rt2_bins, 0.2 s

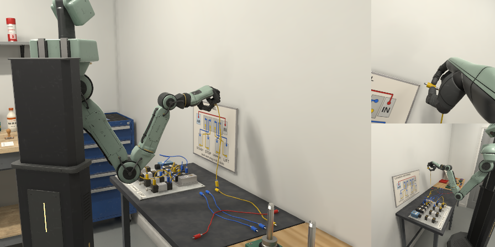R 457 -495 418, 62 -52 -58, 20 -61 76, 0, tips 24 42 129, 26 67 131, 8 54 75, -14 52 67. Base. Camera -1187 -768 651, 95 24 -19, 25 -97 0

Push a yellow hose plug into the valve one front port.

0 182 150 127 128 129 139 255 128 128 128 128 128 128 128 128 128 128 128 128 128 128 128
